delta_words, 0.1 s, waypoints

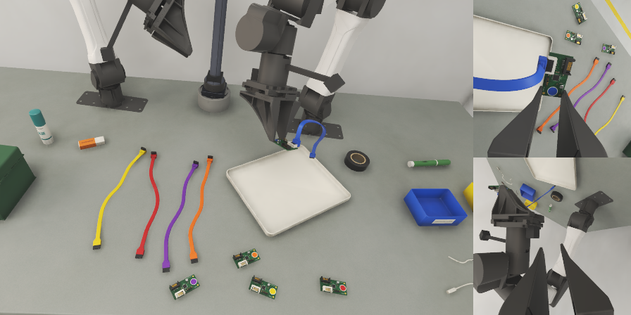R -77 288 572, 84 54 -7, -31 59 74, 21. L 112 376 439, -7 90 -43, -84 -28 -46, 24. Camera 570, 6 71 70, 100 -9 0

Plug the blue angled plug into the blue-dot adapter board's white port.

R right 1 tipnear 1 L left 2 up 1 near 2 close 5
